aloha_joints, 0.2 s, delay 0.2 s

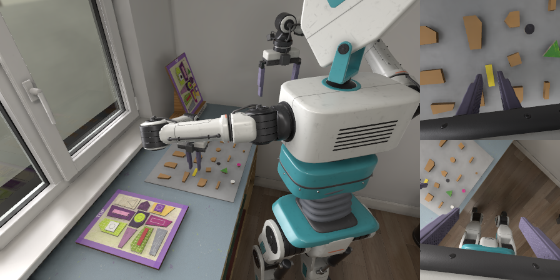R joints 117 6 -85 87 -63 98 -95, 370 40 1151, 0 0 -100, 0 -100 0, 128. L joints 68 76 -93 106 -102 68 4, 380 406 802, 0 0 -100, -47 -88 0, 31. Torso joints 390. Base. Camera -491 485 1590, 80 -14 -59, -21 -98 -4
[1.182, 1.328, -1.626, 1.843, -1.785, 1.184, 0.065, 0.24, 2.048, 0.102, -1.487, 1.525, -1.098, 1.711, -1.663, 1.00, 0.390, 0.000, 0.000, 0.000]

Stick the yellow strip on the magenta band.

[1.143, 1.300, -1.640, 1.806, -1.807, 1.134, 0.067, 0.24, 2.048, 0.102, -1.487, 1.525, -1.098, 1.711, -1.663, 1.00, 0.390, 0.000, 0.000, 0.000]
